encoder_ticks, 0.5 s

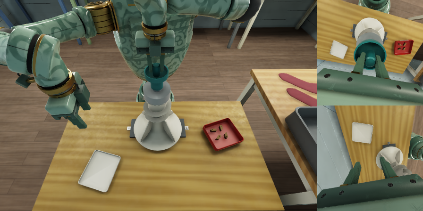R joints 108 66 -83 102 -133 136 92, 448 -370 424, -1 0 -100, -96 26 1, 52. L joints 113 -7 -79 86 148 -124 119, 356 -110 449, 1 1 -100, 36 93 1, 26. Torso joints 334. Base. Camera 743 -247 794, -55 20 -81, 36 93 -1
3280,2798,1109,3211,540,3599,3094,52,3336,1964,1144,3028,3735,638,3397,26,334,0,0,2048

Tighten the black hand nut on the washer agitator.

3280,2798,1109,3211,540,3598,3094,52,3339,1954,1141,3010,3742,635,3391,16,334,0,0,2048
